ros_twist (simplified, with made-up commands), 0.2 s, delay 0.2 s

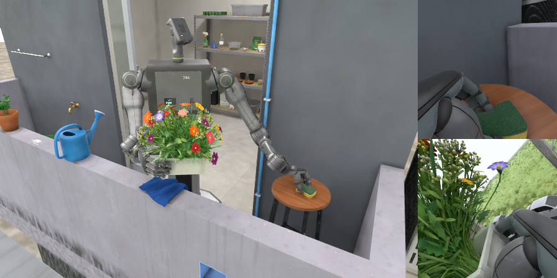R 642 -38 1055, 21 97 -10, 98 -21 1, 89, tips 18 -5 148, 25 107 151, 5 98 150, -15 100 145, -33 106 130. L 452 683 736, 30 38 -88, 58 -80 -15, 39, tips 19 -23 149, 25 -80 150, 5 -79 150, -15 -81 145, -33 -74 130. Camera 1701 44 1665, -90 7 -44, 8 100 0

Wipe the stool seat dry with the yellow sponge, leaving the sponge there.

right_twist: {linear: {x: 0.000, y: 0.000, z: 0.000}, angular: {x: 0.00, y: 0.00, z: 0.00}}
right_gripper: {position: 0.075}
right_thumb: {thumb_x: 0.000, thumb_y: 0.000, thumb_z: 0.000}
right_index: {index_x: 0.000, index_y: 0.000, index_z: 0.000}
right_middle: {middle_x: 0.000, middle_y: 0.000, middle_z: 0.000}
right_ring: {ring_x: 0.000, ring_y: -0.016, ring_z: 0.000}
right_little: {little_x: 0.000, little_y: 0.000, little_z: 0.000}
left_twist: {linear: {x: 0.000, y: 0.000, z: 0.000}, angular: {x: 0.00, y: 0.00, z: 0.00}}
left_gripper: {position: 0.066}
left_thumb: {thumb_x: 0.000, thumb_y: 0.087, thumb_z: 0.000}
left_index: {index_x: 0.000, index_y: -0.099, index_z: 0.000}
left_middle: {middle_x: 0.000, middle_y: -0.080, middle_z: 0.001}
left_ring: {ring_x: 0.000, ring_y: -0.075, ring_z: 0.000}
left_little: {little_x: -0.001, little_y: -0.116, little_z: -0.007}
